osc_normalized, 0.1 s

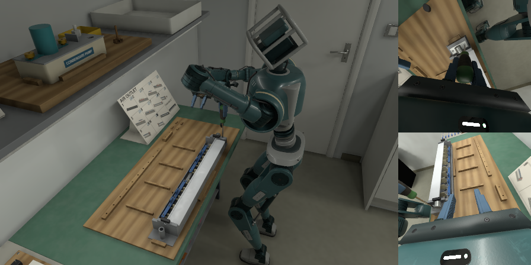R 440 -19 1016, 0 87 -50, 100 0 0, 44. L 269 42 1044, -1 0 -100, -75 66 1, 29. Base. Camera -116 1262 1828, 32 -75 -58, -93 -37 -3

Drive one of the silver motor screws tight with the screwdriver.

[0.000, 0.000, 0.000, 0.000, 0.000, 0.000, 0.19, 0.001, -0.001, -0.004, 0.000, 0.000, 0.000, 1.00, 0.000, 0.000, 0.000]
